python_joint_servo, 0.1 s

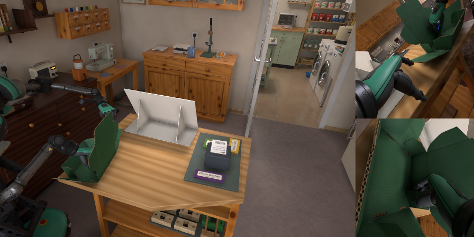R joints 47 32 -47 115 22 -79 2, 540 -88 37, 33 -32 -89, 72 69 2, 0, tips 16 41 124, 22 55 125, 4 49 124, -10 43 56, -22 42 51. L joints 59 71 -58 92 131 -44 -66, 552 266 58, 22 -34 -91, -49 77 -41, 96, tips 15 12 123, 17 -103 125, 6 -106 125, -10 -40 66, -21 -39 59. Torso joints 229. Base. Camera 801 -951 791, 11 86 -49, 99 -11 3
right.servo_j([0.817, 0.556, -0.813, 2.003, 0.388, -1.386, 0.030])
right.gripper.move(0.000)
right.move_thumb(0.016, 0.041, 0.124)
right.move_index(0.022, 0.055, 0.125)
right.move_middle(0.004, 0.049, 0.124)
right.move_ring(-0.010, 0.043, 0.056)
right.move_little(-0.022, 0.042, 0.051)
left.servo_j([1.028, 1.246, -1.013, 1.598, 2.295, -0.776, -1.152])
left.gripper.move(0.096)
left.move_thumb(0.015, 0.012, 0.123)
left.move_index(0.017, -0.103, 0.125)
left.move_middle(0.006, -0.106, 0.125)
left.move_ring(-0.010, -0.040, 0.066)
left.move_little(-0.021, -0.039, 0.059)
torso.move(0.229)
base.move(0.000, 0.000, 0.000)

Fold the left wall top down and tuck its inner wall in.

right.servo_j([0.817, 0.550, -0.818, 1.995, 0.394, -1.378, 0.027])
right.move_thumb(0.016, 0.068, 0.111)
right.move_index(0.020, 0.037, 0.117)
right.move_middle(0.005, 0.041, 0.119)
left.servo_j([1.042, 1.229, -1.028, 1.599, 2.263, -0.791, -1.133])
left.move_thumb(0.015, 0.013, 0.124)
left.move_index(0.024, -0.107, 0.124)
left.move_middle(0.006, -0.106, 0.126)
